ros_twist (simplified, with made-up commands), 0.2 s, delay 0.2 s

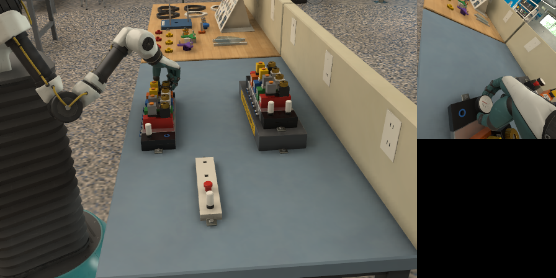R 483 -271 62, 0 0 -100, 96 28 0, 38, tips 15 19 124, 24 73 125, 7 72 125, -10 41 65, -21 39 59. Base. Camera -175 -1563 638, 47 74 -48, 83 -55 -3

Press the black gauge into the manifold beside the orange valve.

twist: {linear: {x: -0.001, y: -0.001, z: 0.010}, angular: {x: 0.00, y: 0.00, z: 0.00}}
gripper: {position: 0.021}
thumb: {thumb_x: 0.000, thumb_y: 0.000, thumb_z: 0.000}
index: {index_x: 0.000, index_y: -0.005, index_z: -0.005}
middle: {middle_x: 0.003, middle_y: -0.011, middle_z: -0.003}
ring: {ring_x: 0.000, ring_y: 0.000, ring_z: -0.010}
little: {little_x: 0.004, little_y: 0.005, little_z: -0.007}
cmd_vel: {linear: {x: 0.000, y: 0.000}, angular: {z: 0.00}}
